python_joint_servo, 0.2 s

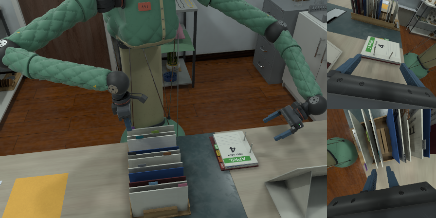R joints 70 63 -80 114 80 -81 -24, 692 -321 237, 2 9 -100, 97 -26 0, 27. L joints 58 44 -71 66 129 -79 82, 856 282 127, -23 -81 -54, -96 27 0, 110. Torso joints 779. Base. Camera 1575 -504 1012, -74 28 -62, 38 92 -3
right.servo_j([1.224, 1.092, -1.398, 1.998, 1.400, -1.422, -0.412])
right.gripper.move(0.027)
left.servo_j([1.010, 0.762, -1.232, 1.157, 2.250, -1.374, 1.433])
left.gripper.move(0.110)
torso.move(0.779)
base.move(0.000, 0.000, 0.000)

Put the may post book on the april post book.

right.servo_j([1.218, 1.089, -1.400, 1.993, 1.396, -1.418, -0.413])
right.gripper.move(0.012)
